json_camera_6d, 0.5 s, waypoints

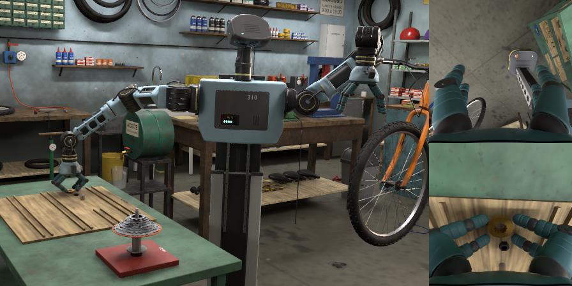R -595 205 2069, -4 98 17, 79 -8 61, 33, tips 19 -24 110, 19 25 110, -19 25 110, -19 -24 110. L 463 -108 1588, -4 98 17, -100 -5 2, 112, tips 19 66 131, 19 -66 131, -19 -66 131, -19 66 131. Base. Camera 595, 4 -98 -17
{"right": {"position": [-0.595, 0.205, 2.069], "rotation": [-0.614, -0.158, 0.773, 0.788, -0.077, 0.611], "gripper": 0.033, "thumb": [0.019, -0.024, 0.110], "index": [0.019, 0.025, 0.110], "middle": [-0.019, 0.025, 0.110], "ring": [-0.019, -0.024, 0.110]}, "left": {"position": [0.463, -0.108, 1.588], "rotation": [-0.029, 0.174, -0.984, -0.999, -0.046, 0.021], "gripper": 0.112, "thumb": [0.019, 0.066, 0.131], "index": [0.019, -0.066, 0.131], "middle": [-0.019, -0.066, 0.131], "ring": [-0.019, 0.066, 0.131]}, "base": [0.000, 0.000, 0.000]}

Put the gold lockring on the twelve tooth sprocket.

{"right": {"position": [-0.595, 0.205, 2.069], "rotation": [-0.614, -0.159, 0.773, 0.788, -0.076, 0.610], "gripper": 0.017, "thumb": [0.019, -0.016, 0.109], "index": [0.019, 0.017, 0.109], "middle": [-0.019, 0.017, 0.109], "ring": [-0.019, -0.015, 0.109]}, "left": {"position": [0.463, -0.108, 1.588], "rotation": [-0.029, 0.174, -0.984, -0.999, -0.046, 0.021], "gripper": 0.112, "thumb": [0.019, 0.066, 0.131], "index": [0.019, -0.066, 0.131], "middle": [-0.019, -0.066, 0.131], "ring": [-0.019, 0.066, 0.131]}, "base": [0.000, 0.000, 0.000]}
